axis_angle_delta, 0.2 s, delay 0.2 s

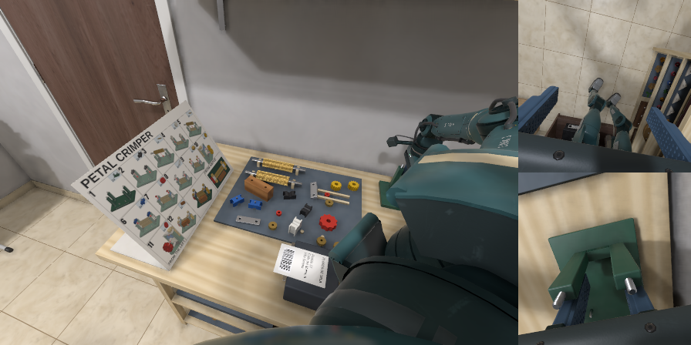R 184 -774 62, 1 0 -100, 50 -87 1, 39. L 360 329 298, 0 0 -100, 49 -87 0, 110. Base. Head -42 41. Camera 92 -56 585, 56 -51 -66, -67 -74 0

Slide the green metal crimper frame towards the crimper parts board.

right position: 1.5 0.9 -0.6; rotation: -0.84 -0.50 0.20 0.2
left position: 0.0 0.0 0.0
base: 0.0 0.0 -0.1
